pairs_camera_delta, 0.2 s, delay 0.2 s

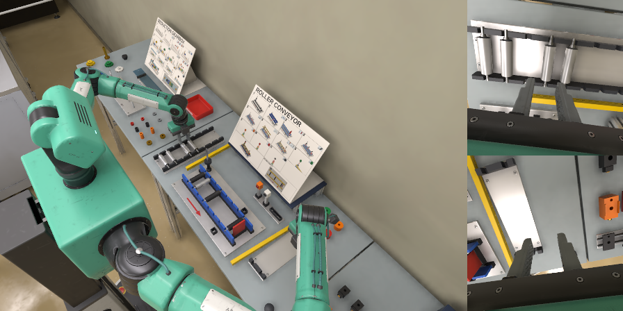R 223 311 1087, 1 65 76, 53 64 -56, 36. L -228 -73 1517, 1 65 76, 84 -42 34, 31. Base. Camera 1217, -1 -64 -77

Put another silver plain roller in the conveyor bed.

R: position x=+0 y=+0 z=+0 | L: position x=-4 y=+1 z=+21 rotation rx=+0.2 ry=-2.0 rz=-2.5 | base forward=+0 left=+0 turn_left=+0.0
